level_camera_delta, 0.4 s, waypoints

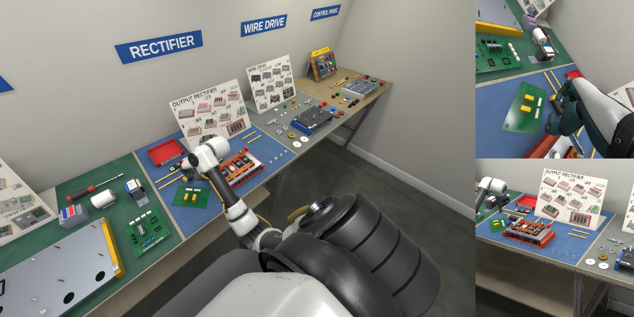R -180 585 415, -3 100 1, -95 -4 32, 17, tips 17 24 107, 17 69 108, 6 44 74, -10 41 66, -21 39 60. Base. Head -39 48. Camera 698, 0 75 67, 100 0 0

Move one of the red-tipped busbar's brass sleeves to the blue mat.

R541500544500537500496t500502500i500497500m500500500l500501500 B500500500
